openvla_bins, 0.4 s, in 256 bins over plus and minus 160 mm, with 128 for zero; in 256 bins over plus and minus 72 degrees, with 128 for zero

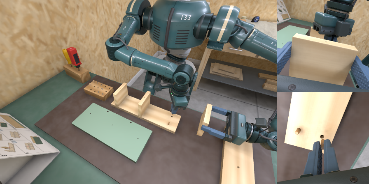R 166 86 627, 2 71 70, -4 -70 71, 6. L 269 99 520, -88 -31 36, 48 -62 63, 100. Base. Camera 1429, -2 -72 -70

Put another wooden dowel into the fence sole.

128 131 130 128 128 128 0 128 128 128 128 128 128 199 128 128 128
